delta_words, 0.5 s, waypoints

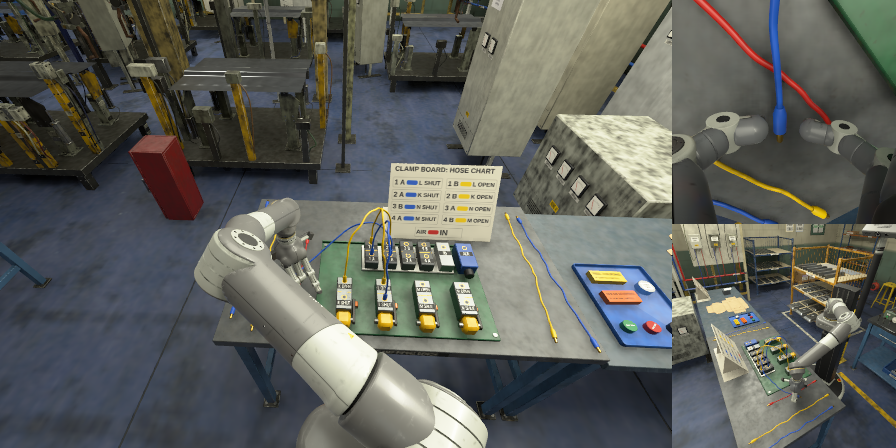R -156 882 618, 1 100 -10, 62 -8 -78, 27, tips 0 -26 158, 30 122 160, 0 24 160, -30 125 157. Base. Head -13 45. Camera 904, 0 71 70, 100 0 0

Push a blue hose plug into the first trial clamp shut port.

R left 3 down 17 near 2 ccw 2 close 2t500502500i500503497m500498500r500500500 B500500500
